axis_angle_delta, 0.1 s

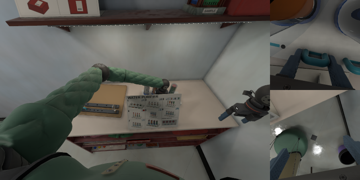R 438 -500 316, 0 0 -100, 0 -100 0, 110. L 734 -166 56, 0 0 -100, 6 -100 0, 51. Base. Head 7 47. Camera 142 2 815, 67 8 -74, 12 -99 -1

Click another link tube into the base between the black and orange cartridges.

right position: 0.0 0.0 0.0; rotation: 0.42 0.90 -0.07 0.1
left position: -0.1 0.1 0.1; rotation: 0.46 0.89 -0.04 0.2; gripper: 6.9
base: 0.0 0.0 0.0
